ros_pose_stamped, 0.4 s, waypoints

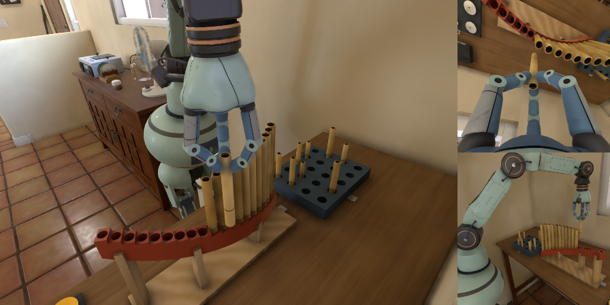R 525 -245 316, -1 0 -100, 10 99 0, 10, tips 0 -13 145, 10 6 145, -13 7 145. Base. Camera 780 -421 520, -69 50 -52, 62 79 -7
pose: {position: {x: 0.5245, y: -0.2451, z: 0.3163}, orientation: {x: -0.051, y: -0.999, z: -0.002, w: 0.003}}
gripper: {position: 0.0100}
thumb: {thumb_x: 0.0000, thumb_y: -0.0129, thumb_z: 0.1453}
index: {index_x: 0.0098, index_y: 0.0059, index_z: 0.1449}
middle: {middle_x: -0.0128, middle_y: 0.0072, middle_z: 0.1455}
base: {forward: 0.0000, left: 0.0000, turn_left: 0.000}

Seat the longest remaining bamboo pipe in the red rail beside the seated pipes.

pose: {position: {x: 0.4951, y: -0.2872, z: 0.3164}, orientation: {x: -0.052, y: -0.999, z: 0.001, w: 0.002}}
gripper: {position: 0.0000}
thumb: {thumb_x: 0.0000, thumb_y: 0.0017, thumb_z: 0.1372}
index: {index_x: -0.0088, index_y: -0.0032, index_z: 0.1329}
middle: {middle_x: 0.0079, middle_y: -0.0043, middle_z: 0.1319}
